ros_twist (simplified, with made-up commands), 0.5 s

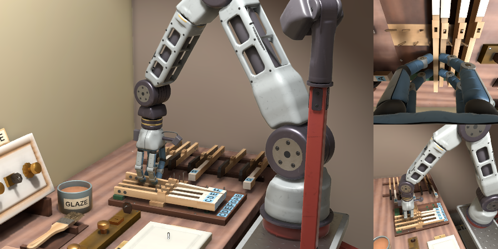R 744 -119 66, 3 0 -100, -3 100 0, 9, tips 19 -12 147, 18 13 147, -18 12 147, -18 -13 147. Camera 11 1376 708, 37 -89 -28, -92 -39 1

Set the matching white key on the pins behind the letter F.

twist: {linear: {x: 0.000, y: 0.000, z: 0.000}, angular: {x: 0.00, y: 0.00, z: 0.00}}
gripper: {position: 0.017}
thumb: {thumb_x: 0.000, thumb_y: -0.011, thumb_z: 0.001}
index: {index_x: 0.000, index_y: 0.010, index_z: 0.001}
middle: {middle_x: 0.000, middle_y: 0.010, middle_z: 0.001}
ring: {ring_x: 0.000, ring_y: -0.010, ring_z: 0.001}
